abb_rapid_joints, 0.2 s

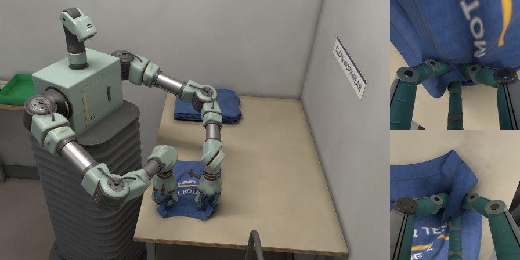R joints 70 15 -98 106 -143 100 67, 392 -6 822, -1 1 -100, -100 7 1, 10, tips 0 -16 144, 8 6 144, -11 7 143. L joints 77 16 -101 75 107 -87 22, 546 72 824, 0 0 -100, -43 90 0, 8, tips 0 17 144, 16 -7 144, -2 0 144. Torso joints 408. Base. Camera 974 -894 1936, -38 72 -58, 87 49 4
T_ROB_R: MoveAbsJ [69.9,15.2,-97.8,105.9,-143.0,99.7,67.0], vmax, fine, tool0;
T_ROB_R: g_MoveTo 10.2;
T_ROB_R: Set_thumb [0.0,-16.3,144.3];
T_ROB_R: Set_index [8.2,5.8,143.5];
T_ROB_R: Set_middle [-10.9,6.9,142.6];
T_ROB_L: MoveAbsJ [77.2,16.2,-100.7,75.1,106.7,-87.0,22.1], vmax, fine, tool0;
T_ROB_L: g_MoveTo 8.5;
T_ROB_L: Set_thumb [0.0,17.4,144.0];
T_ROB_L: Set_index [16.2,-7.1,143.9];
T_ROB_L: Set_middle [-1.6,0.0,144.3];
Set_torso [407.8];
Set_base [0.0,0.0,0.0];

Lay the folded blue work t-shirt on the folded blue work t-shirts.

T_ROB_R: MoveAbsJ [71.7,14.7,-97.1,107.4,-142.1,101.8,67.9], vmax, fine, tool0;
T_ROB_R: g_MoveTo 9.4;
T_ROB_R: Set_thumb [0.0,5.4,131.6];
T_ROB_R: Set_index [-16.9,-9.7,122.2];
T_ROB_R: Set_middle [12.0,-6.4,125.8];
T_ROB_L: MoveAbsJ [79.2,17.4,-100.7,77.8,108.2,-88.3,23.7], vmax, fine, tool0;
T_ROB_L: g_MoveTo 14.0;
T_ROB_L: Set_thumb [0.0,-2.5,132.9];
T_ROB_L: Set_index [-11.4,6.6,125.2];
T_ROB_L: Set_middle [26.3,15.0,118.5];
